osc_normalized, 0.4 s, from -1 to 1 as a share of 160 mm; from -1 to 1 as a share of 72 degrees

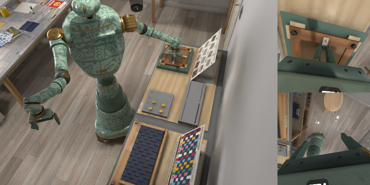R 576 -360 402, 0 1 -100, 0 -100 -1, 110. L -15 610 74, 0 0 -100, -54 -84 0, 15. Base. Camera 1354 41 1510, -61 10 -79, 24 97 -6

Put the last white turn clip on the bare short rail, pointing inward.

[0.000, 0.000, 0.000, 0.000, 0.000, 0.000, -1.00, 0.002, -0.002, 0.003, 0.000, 0.000, 0.000, 0.47, 0.000, 0.000, 0.000]
